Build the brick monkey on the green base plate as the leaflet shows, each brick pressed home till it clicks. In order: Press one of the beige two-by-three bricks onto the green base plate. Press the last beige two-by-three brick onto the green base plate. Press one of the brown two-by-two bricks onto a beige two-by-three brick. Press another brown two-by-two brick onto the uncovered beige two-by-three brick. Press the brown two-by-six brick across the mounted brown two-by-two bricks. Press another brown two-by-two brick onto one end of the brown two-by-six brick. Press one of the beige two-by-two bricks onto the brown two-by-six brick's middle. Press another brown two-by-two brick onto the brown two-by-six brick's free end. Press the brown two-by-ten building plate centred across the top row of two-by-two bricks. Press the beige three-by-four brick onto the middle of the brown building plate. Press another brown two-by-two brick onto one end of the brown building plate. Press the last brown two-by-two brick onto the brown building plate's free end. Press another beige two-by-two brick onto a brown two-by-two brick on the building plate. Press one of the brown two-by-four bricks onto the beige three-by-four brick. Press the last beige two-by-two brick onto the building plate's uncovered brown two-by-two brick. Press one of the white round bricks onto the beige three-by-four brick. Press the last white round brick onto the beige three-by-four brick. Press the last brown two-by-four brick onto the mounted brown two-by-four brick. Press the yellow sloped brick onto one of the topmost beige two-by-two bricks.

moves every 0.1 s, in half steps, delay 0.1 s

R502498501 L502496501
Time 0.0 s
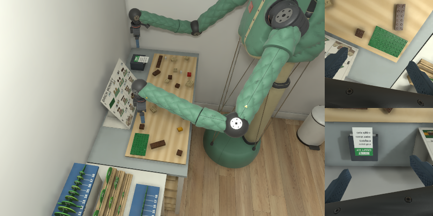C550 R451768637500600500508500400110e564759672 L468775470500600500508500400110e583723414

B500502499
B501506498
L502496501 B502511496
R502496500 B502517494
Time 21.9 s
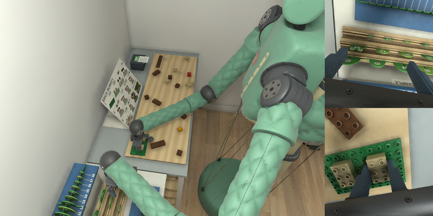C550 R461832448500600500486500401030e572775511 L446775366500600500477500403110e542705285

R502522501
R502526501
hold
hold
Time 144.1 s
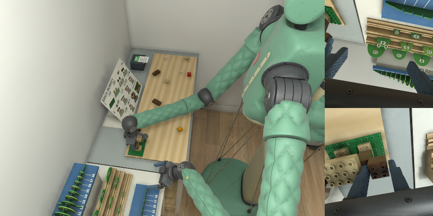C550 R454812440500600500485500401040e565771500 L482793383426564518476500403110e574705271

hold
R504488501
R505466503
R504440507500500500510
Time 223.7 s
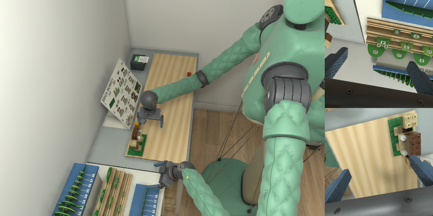C550 R481776450500600500401500514110e562766536 L483793383426564518476500403110e574705271

hold
hold
hold
hold
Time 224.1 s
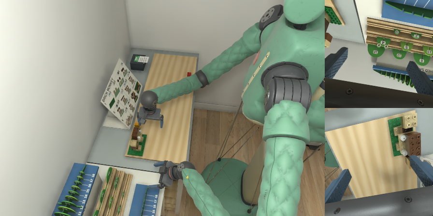C550 R481776450500600500401500514110e562766536 L483793383426564518476500403110e574705271

done
